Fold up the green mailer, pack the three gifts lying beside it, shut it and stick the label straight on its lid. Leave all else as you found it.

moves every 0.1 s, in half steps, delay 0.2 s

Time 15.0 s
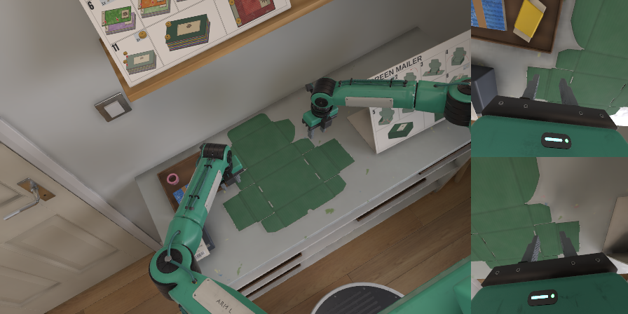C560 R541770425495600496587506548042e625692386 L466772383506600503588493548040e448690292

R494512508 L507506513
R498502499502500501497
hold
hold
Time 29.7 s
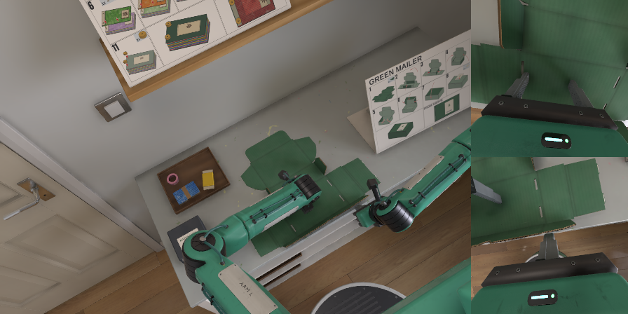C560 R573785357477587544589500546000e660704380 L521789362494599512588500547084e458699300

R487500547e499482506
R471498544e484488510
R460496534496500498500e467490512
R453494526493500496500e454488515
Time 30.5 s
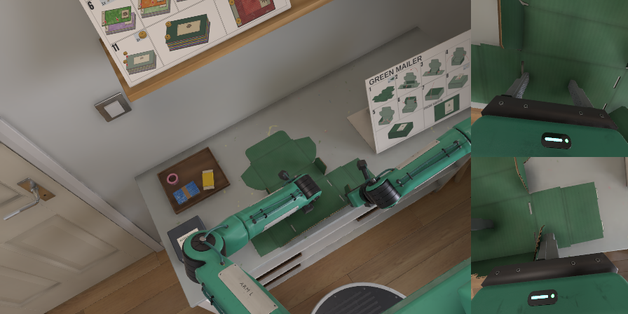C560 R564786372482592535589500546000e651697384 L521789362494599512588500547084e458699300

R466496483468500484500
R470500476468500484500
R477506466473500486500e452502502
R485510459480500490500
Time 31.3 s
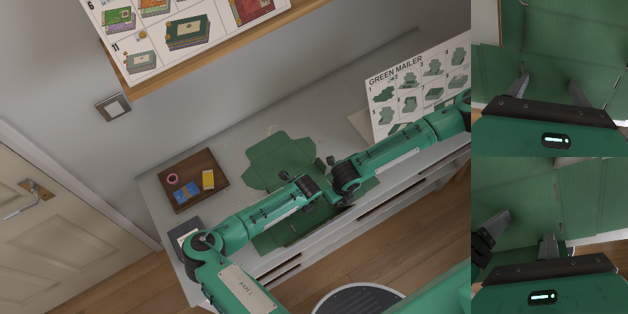C560 R554787362500600500589500546000e636697386 L521789362494599512588500547084e458699300

hold
hold
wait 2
R499500497
hold
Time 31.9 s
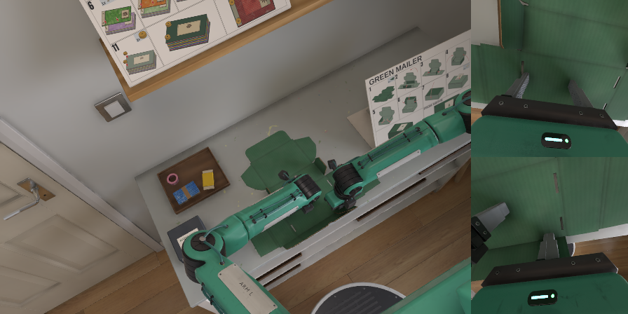C560 R555787360500600500589500546000e637697386 L521789362494599512588500547084e458699300

hold
R501500498
hold
hold
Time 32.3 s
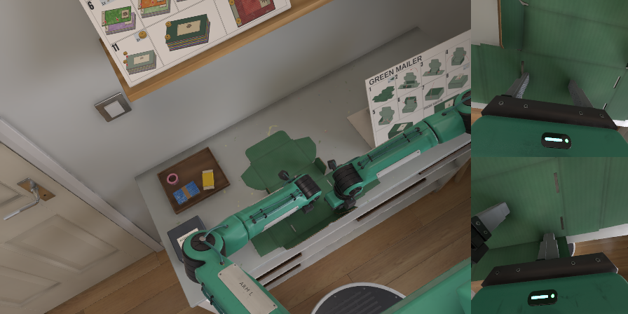C560 R555787360500600500589500546000e637697385 L521789362494599512588500547084e458699300

R496498512500498500500
R488494528
R480488548500498500500
R476484557500496500514 L499516493500502500492
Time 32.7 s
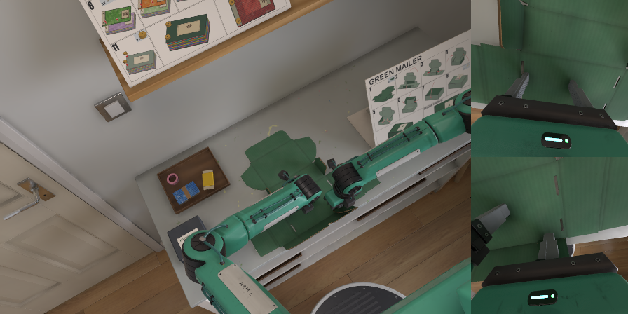C560 R554787363500600500588500547000e636697386 L521789362494599512588500547084e458699300

R474484552504498502500e482484504 L496504491500500500500
R476486539509500505534 L491486487499500502471
R478494522514500507500 L486454475501498503500e475470487
R479500507514500507525 L482424460505496503480e460452477
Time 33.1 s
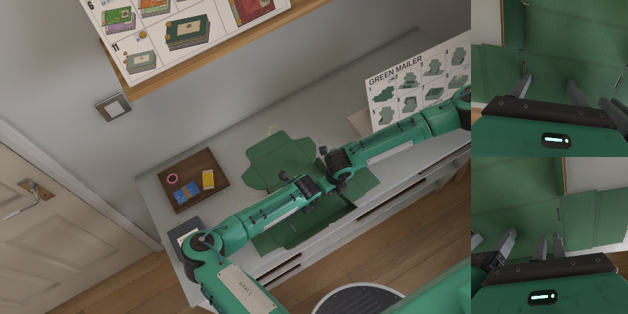C560 R548784374498600503588500548035e634694386 L520788361493599512588500547055e457698299

R479506496511500505500 L480422438509498505500
R478512491507500504523 L479434422512500506482
R477518488505500503500 L483446413514500507500
R479520489504500502503 L490456410516500508491
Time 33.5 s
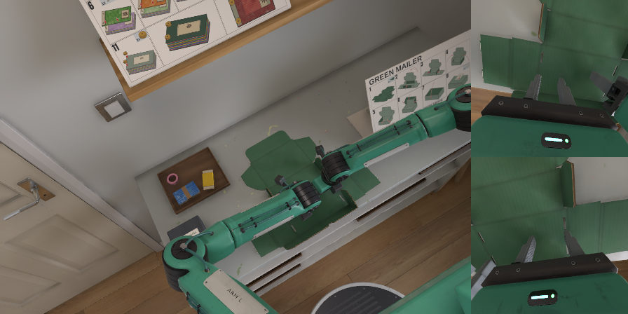C560 R543785375494599511588500548081e630695386 L516773348490598519587500549017e447689291

R488522494 L502482407517500511500e477502466
R496522496 L515506404519500512493e495526479
R501520498 L522526408521500513500e506550488
R503520499 L521540423521500513500e514562494
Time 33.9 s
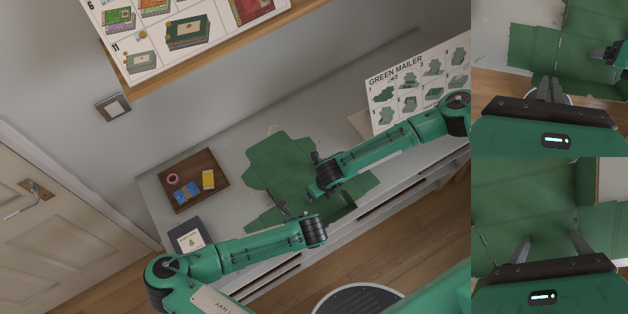C560 R540789374493599512588500548084e627698385 L516768328483593532587500549000e441690283

L506558465515500510500e516556495
L489568508510500507500e510540494
L475558528e500518491
L467538530502500501500e490498488
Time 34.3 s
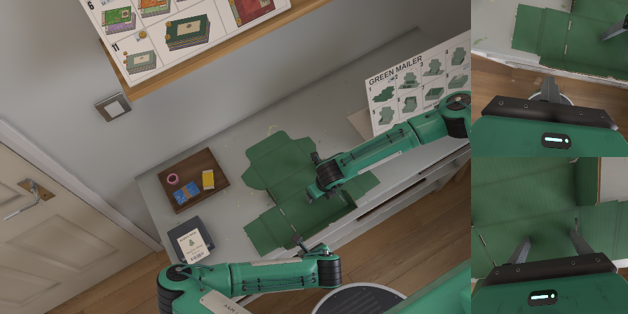C560 R540789374493599513588500548084e626698385 L517780320476587543587500549000e444701281

L460522534e487486487
L460510536e486480488
L468502542e490480497
L479500550e496484507
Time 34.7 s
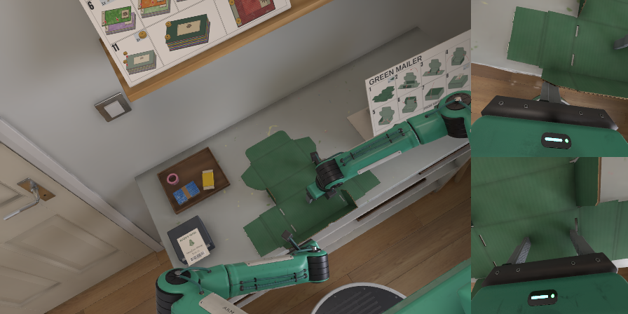C560 R540789374494599512588500548084e626698385 L509786327476587543587500549000e442700279

L493496555496500498500e507484521
L504494554493500496500e511482530
L514494547484500492500e514478534
L521494538474500485500e516474535
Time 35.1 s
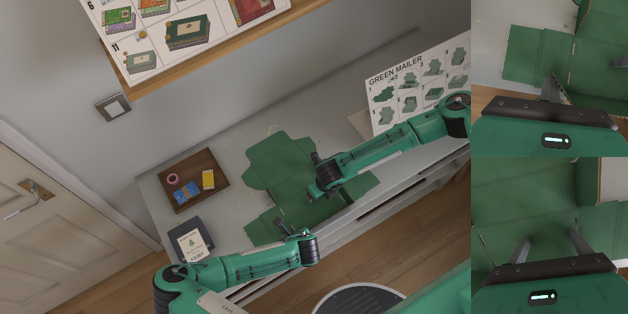C560 R540789374494599512588500548084e626698385 L507786338477588541587500549000e443696283

L525492531469500482500
L527494522469500482500
L533496519469500482500
L537500512469500482500
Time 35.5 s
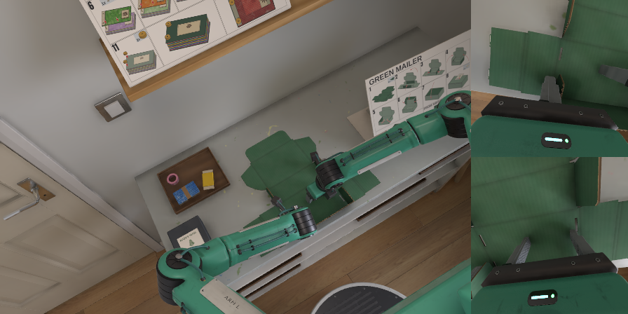C560 R540789374494599512588500548084e626698385 L512785345488597521587500549000e446691290

L541506503474500485500
L541510489479500489500e522510522
L535510480488500494500e517510515
L522508478e506506505
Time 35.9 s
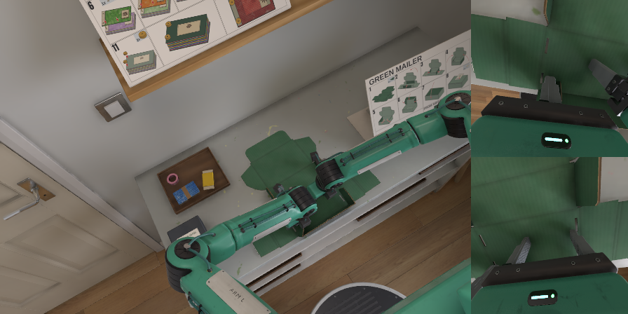C560 R540789374494599512588500548084e626698385 L520786346499600501587500548000e452692296

L511504483e502504501
Le502502501
hold
hold
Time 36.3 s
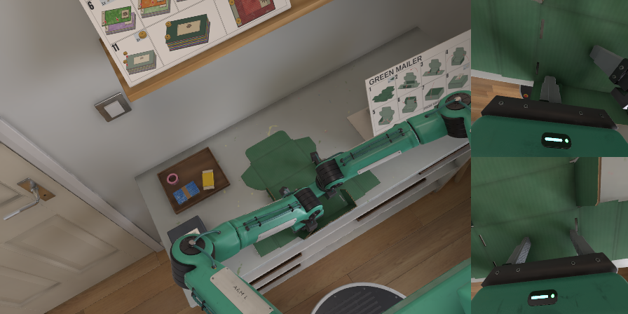C560 R540789374494599512588500548084e626698385 L523787343500600500587500549000e452693297

hold
hold
L500502500
L499502502
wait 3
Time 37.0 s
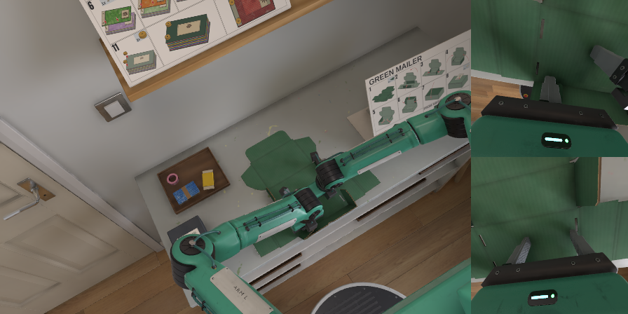C560 R540789374494599512588500548084e626698385 L523787343500600500587500549000e452693297

L492498512
L482494527
L471486544
L464476554498500499511
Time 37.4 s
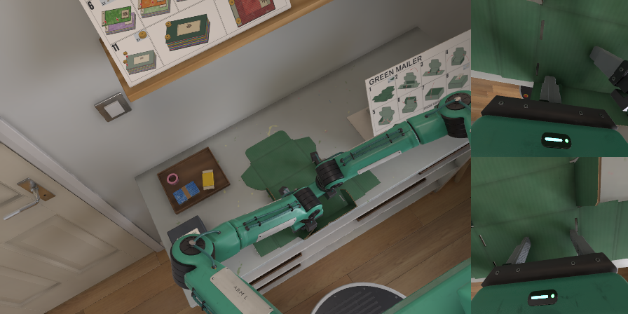C560 R540789374494599512588500548084e626698385 L522787345500600500587500548000e452693297

L462456553491500495500
L463440551483500489521
L460440552476500486500
L454452555470500485506
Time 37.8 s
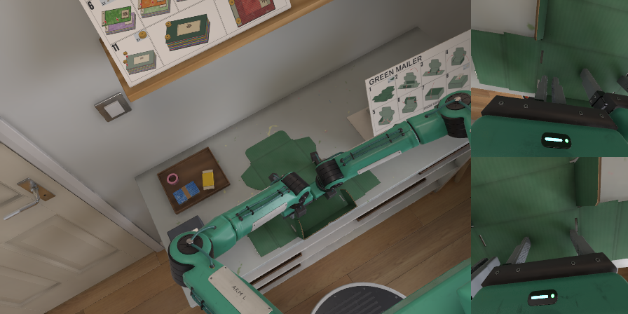C560 R540789374494599512588500548084e626698385 L514779356503600495587500548020e452688298

L446474562470500485500e539502538
L442498565471500486505e558518549
L447512561473500486500e571528549
L454518551478500486500
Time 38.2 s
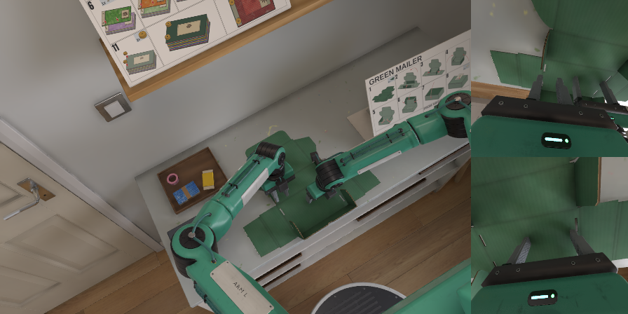C560 R540789374494599512588500548084e626698385 L503771369514595474587500549033e459689305

L472524529486500493500
L493528501494500499500
L501522489
hold
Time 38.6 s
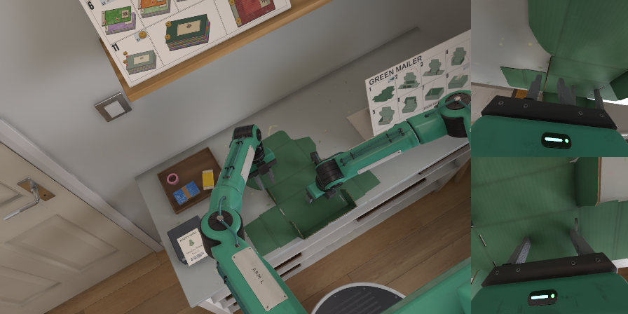C560 R540789374494599512588500548084e626698385 L495776378523589460587500549033e472695312

hold
L500502500
hold
hold
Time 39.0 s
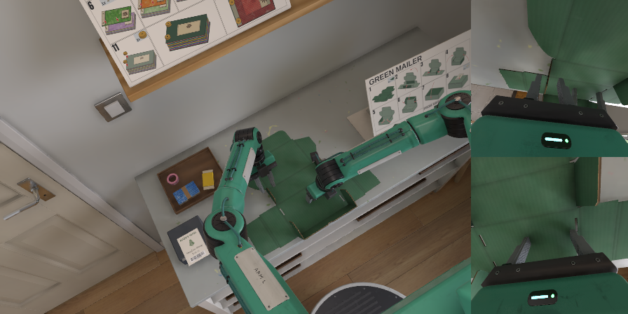C560 R540789374494599512588500548084e626698385 L495777377522589460587500549033e471696312

L502504496
L502512492
L503520490
L505526489
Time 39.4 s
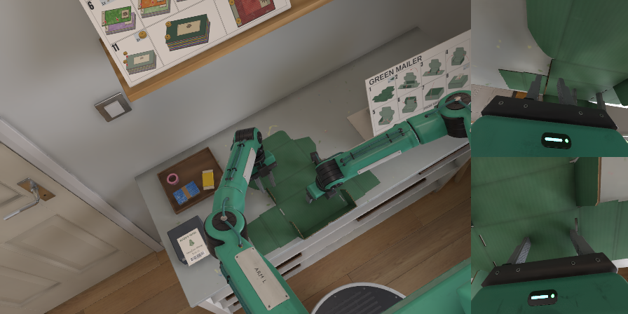C560 R540789374494599512588500548084e626698385 L496778376522589460587500549033e471696312

L506524488
L505518489
L501512494
L501504498
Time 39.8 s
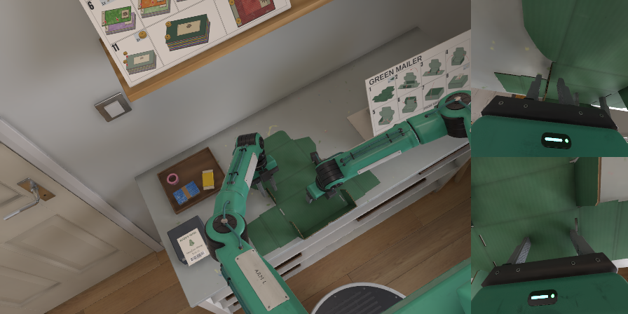C560 R540789374494599512588500548084e626698385 L497783374522589460587500549033e471699311

hold
L501498498500500500467
hold
hold
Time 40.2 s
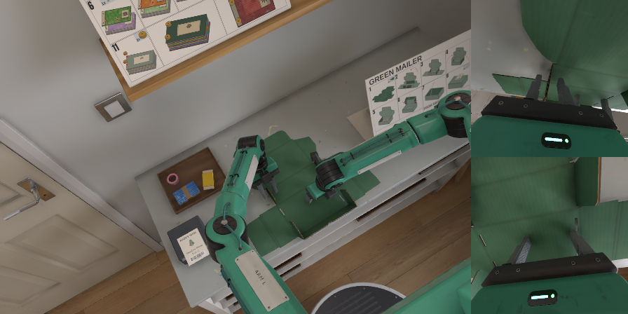C560 R540789374494599512588500548084e626698385 L497785374522589460587500549033e471700310

L500500500
hold
hold
L500500500504500502500
L501496498511500505500
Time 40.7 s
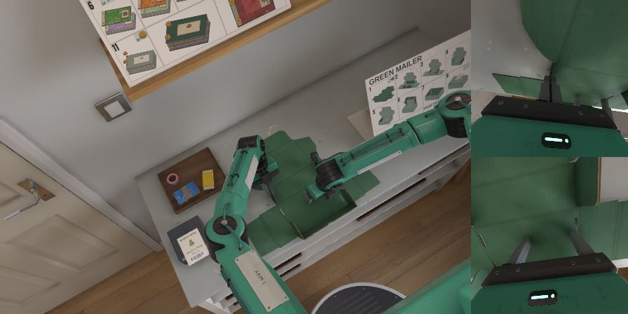C560 R540789374494599512588500548084e626698385 L497784374522589460587500548002e471700311

L501494494520500510500
L502492492527500514500e448468474
L503490490529500514500
L505490489528500516500
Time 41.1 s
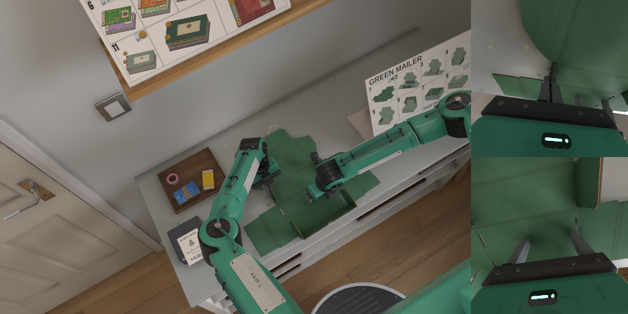C560 R540789374494599512588500548084e626698385 L497783373517594470587500549002e463695306

L506490488528500516500
L507490486529500517500
L508492484530500515500
R503520499 L508492484529500514500
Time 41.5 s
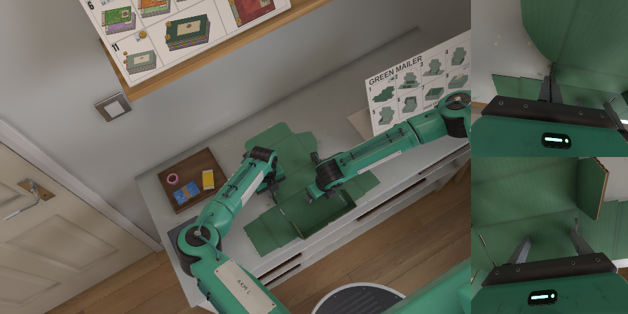C560 R540789374494599512588500548084e626698385 L498781371504600492587501549002e454688300

L508494484528500516500e484482487
L508496484528502516500e490486493
L509498482526502515500e491494491
L509500482526500515500e495504493
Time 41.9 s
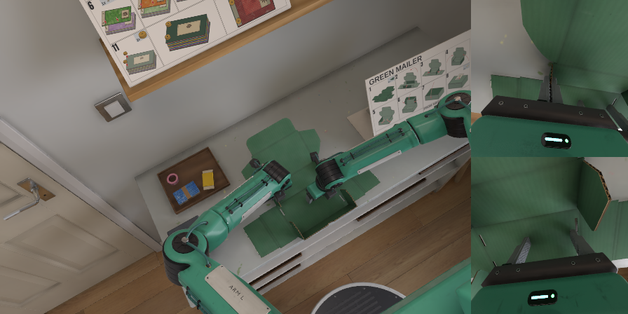C560 R540789373494599512587500549084e626698385 L500780369490598516587500549002e449684296

L510502480528500516500
L510506480526502515500
L510508480524502514500
L510512480524500514500
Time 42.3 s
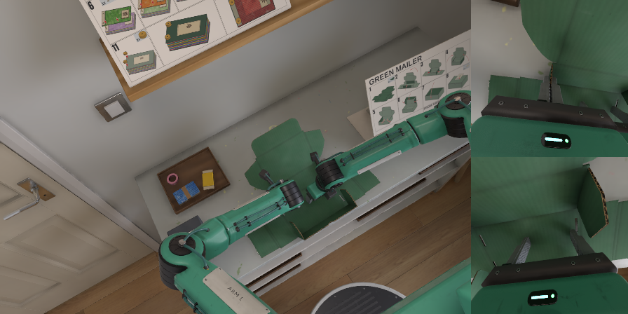C560 R540789373494599512587500549084e626698385 L501779366478589539587500549002e448686294

L512514481524500514500e509532500
L511514483521502513500
L510514485514502507500
hold
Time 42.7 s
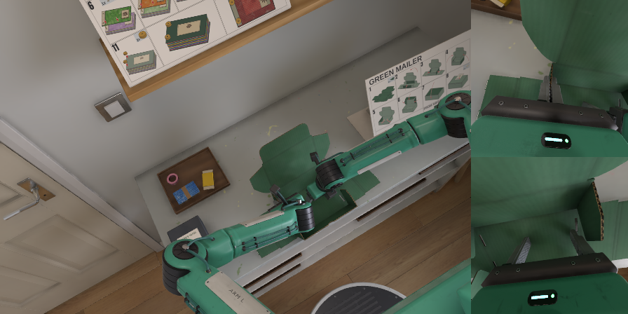C560 R540789373494599512587500549084e626698385 L503779363467575558587500549002e449693293

hold
hold
R503504499
R503486499500500500500
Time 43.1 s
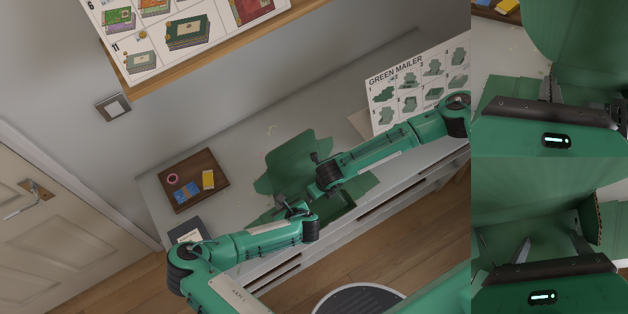C560 R540789373494599512587500549084e626698385 L503779362466570562587500549002e450694293

R504458496500494500500e507474508
R506436492500486500497e510460512
R508446488501474498500e508460511
R510464485499466497500
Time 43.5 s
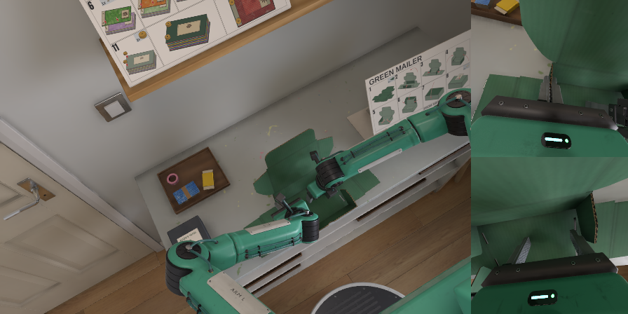C560 R540784373493599512585500552082e628693386 L503779362466571562587499549002e449694293

R510474485497464496500
R510476485497464496500
R511478483500464496500
R510478485500464496496
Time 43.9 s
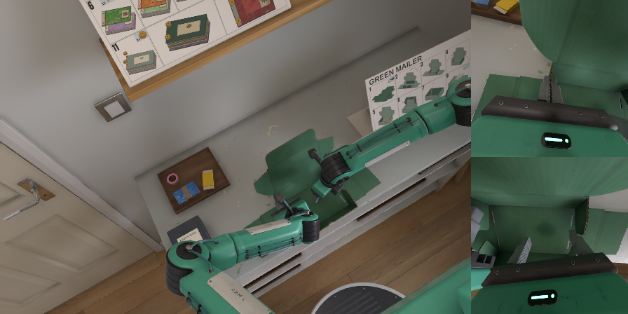C560 R542776370493599509570498572081e630688388 L504779362466571562587499549002e450694293

R508478484499464497500
R509480482499464497500
R510482480497464496500e498478504
R509486482497464496497
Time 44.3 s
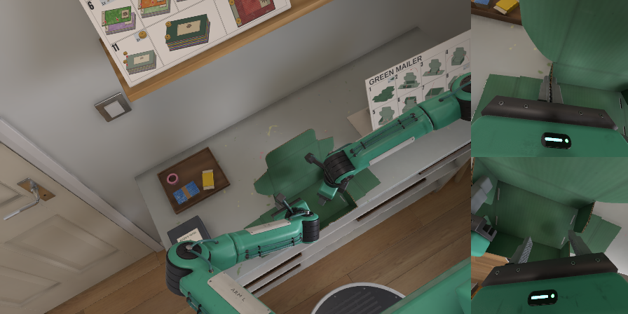C560 R544771367493600507547497588077e631684389 L504779362466571562587499549002e450694293

R508490479500464496500
R510494476500462496500
R508498475499464497500
R507502472499464497497
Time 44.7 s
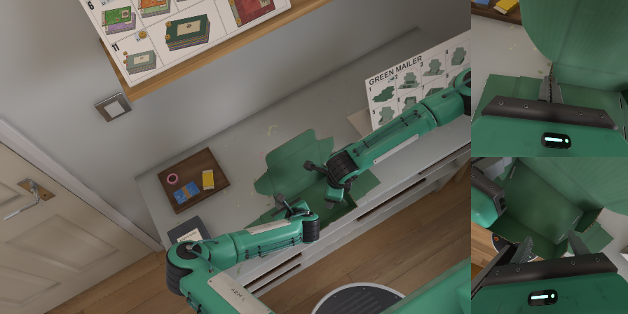C560 R546768362495600505521497598074e630680389 L504779362466571562587499549002e449694293

R507504472497464496500
R507504472498464495500e482492500
R507504472500464496500
R507502472499464497497
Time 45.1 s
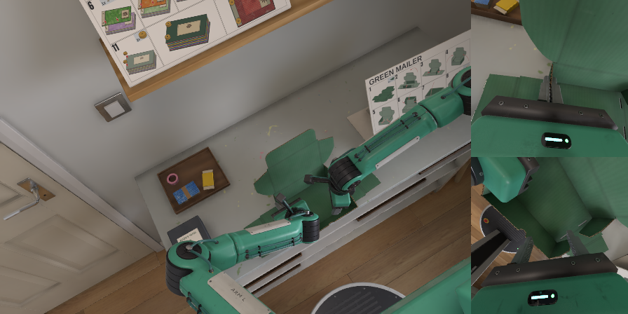C560 R548769357496600502493498600071e628679389 L504779362466571562587499549002e449694293

R507504472499464497500
R507504472499464497500
R506504474499468497500
R505502480499474497500
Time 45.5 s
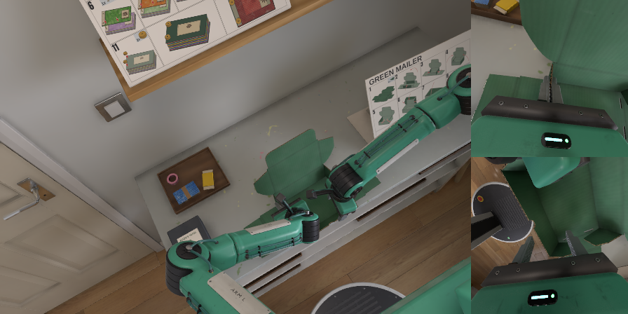C560 R549770351499600501466499594068e625679389 L504779362466571562587499549002e449694293

hold
R502500496500496500500
hold
hold
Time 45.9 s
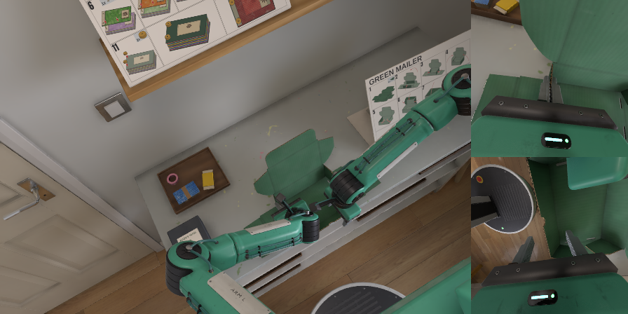C560 R550770348500600500452500588068e624678389 L504779362466571562587499549002e450694293

R502514496
R504532497500500500497e495518497
R504552496e489528495
R503558495500500500478e489532495
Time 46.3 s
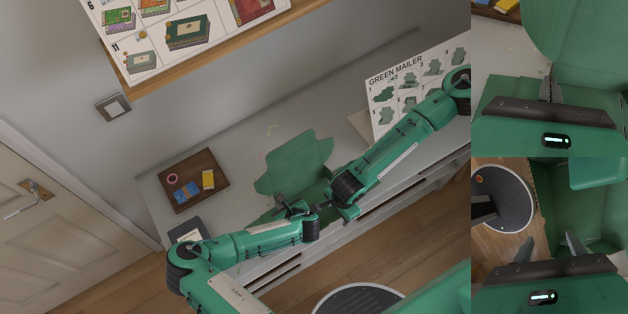C560 R550773347500600500451500587068e623680388 L504779362466571562587499549002e449694293

R498544504
R493520514500500500474
R491508518
R490504520497500501478
